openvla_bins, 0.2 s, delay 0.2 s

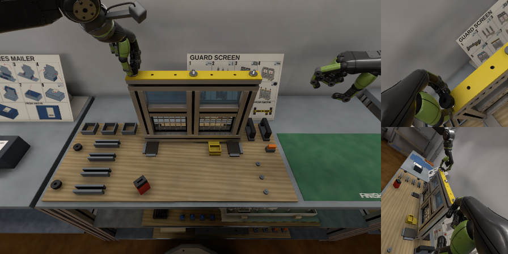R 339 -87 451, -32 53 79, -88 -47 -5, 25, tips 16 19 106, 17 75 108, 6 44 74, -10 40 66, -22 39 59. L -171 -173 514, 0 66 75, -13 74 -66, 25, tips 16 -26 124, 24 -66 125, 6 -66 125, -10 -41 57, -21 -41 51. Base. Head 0 49. Camera 626, 0 -66 -75

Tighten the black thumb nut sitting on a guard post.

128 128 128 128 128 128 66 128 128 128 128 128 128 128 128 128 128 128 128 128 128 128 128 128 128 128 175 181 26 128 127 128 128 128 128 128 128 128 128 127 128 128 128 128 128 128 128 128 128
